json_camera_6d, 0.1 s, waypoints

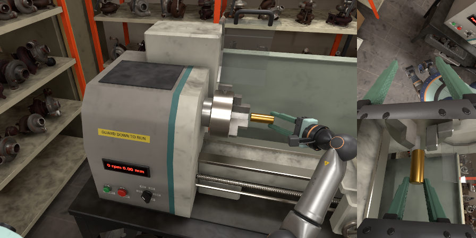R 307 4 809, -41 -28 87, 9 -96 -27, 30. L -593 163 410, 18 50 85, 90 -44 7, 80. Camera 1678, -1 -82 -58
{"right": {"position": [0.307, 0.004, 0.809], "rotation": [-0.908, 0.034, -0.418, 0.089, -0.958, -0.272], "gripper": 0.030}, "left": {"position": [-0.593, 0.163, 0.410], "rotation": [-0.402, -0.747, 0.529, 0.898, -0.436, 0.067], "gripper": 0.080}}

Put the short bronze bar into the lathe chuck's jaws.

{"right": {"position": [0.281, -0.001, 0.815], "rotation": [-0.913, 0.030, -0.407, 0.092, -0.957, -0.276], "gripper": 0.001}, "left": {"position": [-0.593, 0.163, 0.410], "rotation": [-0.402, -0.747, 0.529, 0.897, -0.436, 0.067], "gripper": 0.080}}
